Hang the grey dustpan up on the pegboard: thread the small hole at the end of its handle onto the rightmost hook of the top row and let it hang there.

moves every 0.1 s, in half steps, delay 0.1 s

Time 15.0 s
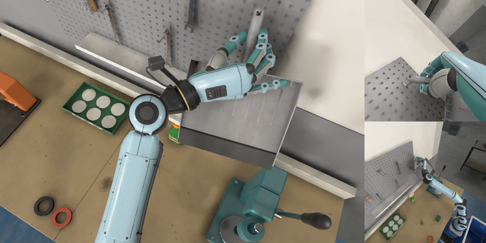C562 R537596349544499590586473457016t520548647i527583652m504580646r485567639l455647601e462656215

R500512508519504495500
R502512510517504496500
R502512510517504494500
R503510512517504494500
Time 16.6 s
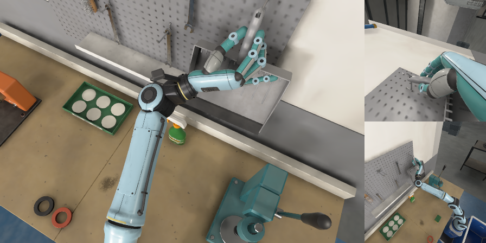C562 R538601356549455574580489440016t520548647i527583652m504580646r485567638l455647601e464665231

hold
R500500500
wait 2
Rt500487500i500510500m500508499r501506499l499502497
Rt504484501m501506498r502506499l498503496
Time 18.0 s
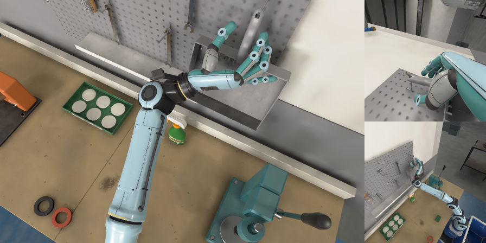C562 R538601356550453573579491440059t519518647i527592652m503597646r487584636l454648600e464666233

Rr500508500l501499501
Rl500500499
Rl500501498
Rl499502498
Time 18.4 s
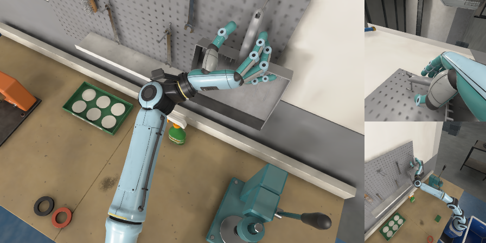C562 R538601356550453573579491440059t519518647i527592652m503596646r485595638l455646602e464666233

R496496493l500501499
R490490478i499501499m501499502r500498503l500500501
R479482458t499499501i498505499r500496503
R471478441m501499502r500495503
R461484427i499503499r500498502
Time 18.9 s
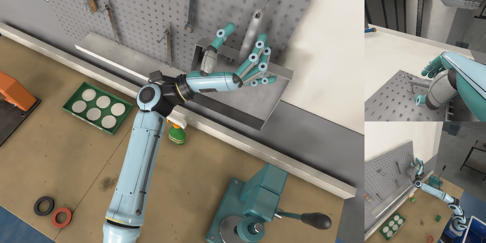C562 R537600353550453573579491440059t519518647i526593651m504596648r485594640l454647601e463664230

R456496416r500501502
R453508411i500500499m500499501r500502502l500500499
R455518410i500499499r500502502
R458522414r500502502l500500499
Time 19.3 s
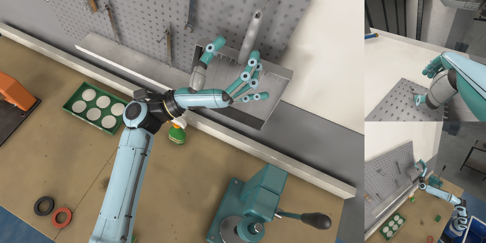C562 R529598340550453573579491440061t518517648i525596650m504595649r485593643l455647601e459655214

R459522417l500500501
R464520431r500501501l500500501
R471516443
R483512465l499501498
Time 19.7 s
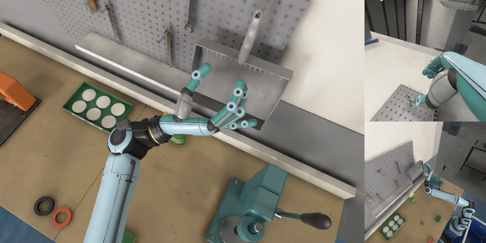C562 R522602325550453573579491440060t518517648i525594649m504595649r485595645l454647601e454649197

R491506482l499503496
Rl499503496
Rl499503496
hold
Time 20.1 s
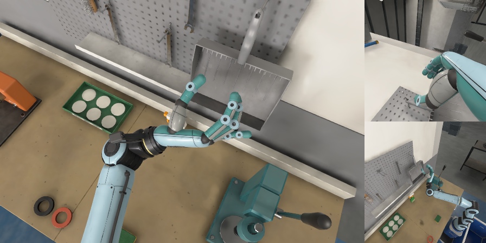C562 R520604321550453573579491440060t518517648i525594649m504595649r485595645l454648600e453648192

hold
hold
hold
hold
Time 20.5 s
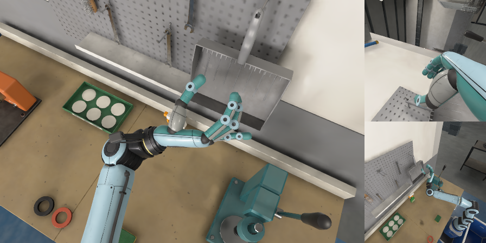C562 R520604321550453573579491440060t518517648i525594649m504595649r485595645l454649598e453648192

hold
hold
hold
hold
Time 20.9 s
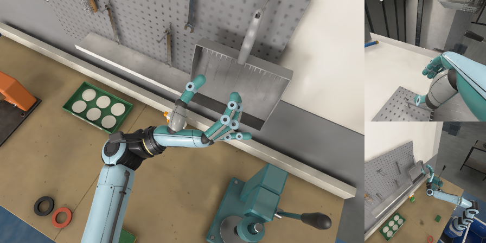C562 R520604321550453573579491440060t518517648i525594649m504595649r485595645l454649598e453648192

done
